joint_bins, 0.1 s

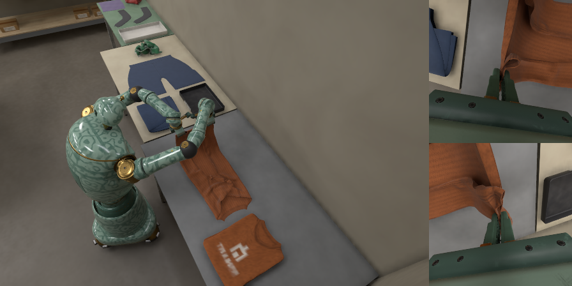R joints 126 28 -100 69 -103 98 21, 667 -161 1005, 20 17 -97, 16 97 20, 4. L joints 134 -19 -94 66 -118 120 31, 483 -131 1009, 25 17 -95, -16 -96 -22, 6. Torso joints 189. Base. Camera -17 -1028 2193, 41 47 -78, 79 -61 4

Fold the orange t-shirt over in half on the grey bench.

128 128 128 128 128 128 128 7 128 128 128 129 128 128 128 12 128 126 118 128
